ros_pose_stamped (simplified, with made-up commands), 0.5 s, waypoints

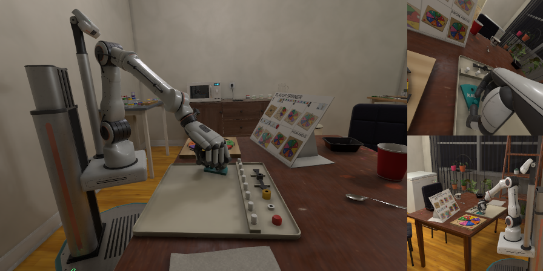R 433 -392 11, 0 1 -100, 66 -75 -1, 10, tips 24 44 155, 25 90 156, 9 61 105, -14 57 94, -30 55 85. Base. Camera 214 -1045 336, 27 93 -26, 96 -29 -4
pose: {position: {x: 0.4333, y: -0.3919, z: 0.0112}, orientation: {x: -0.936, y: -0.353, z: 0.000, w: 0.003}}
gripper: {position: 0.0105}
thumb: {thumb_x: 0.0242, thumb_y: 0.0437, thumb_z: 0.1546}
index: {index_x: 0.0251, index_y: 0.0895, index_z: 0.1563}
middle: {middle_x: 0.0087, middle_y: 0.0613, middle_z: 0.1049}
ring: {ring_x: -0.0138, ring_y: 0.0567, ring_z: 0.0941}
little: {little_x: -0.0304, little_y: 0.0553, little_z: 0.0847}
base: {forward: 0.0000, left: 0.0000, turn_left: 0.000}

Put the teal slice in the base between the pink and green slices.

pose: {position: {x: 0.4326, y: -0.3918, z: 0.0104}, orientation: {x: -0.936, y: -0.353, z: 0.000, w: 0.002}}
gripper: {position: 0.0034}
thumb: {thumb_x: 0.0242, thumb_y: 0.0474, thumb_z: 0.1547}
index: {index_x: 0.0253, index_y: 0.0827, index_z: 0.1565}
middle: {middle_x: 0.0084, middle_y: 0.0620, middle_z: 0.1045}
ring: {ring_x: -0.0138, ring_y: 0.0567, ring_z: 0.0938}
little: {little_x: -0.0302, little_y: 0.0553, little_z: 0.0847}
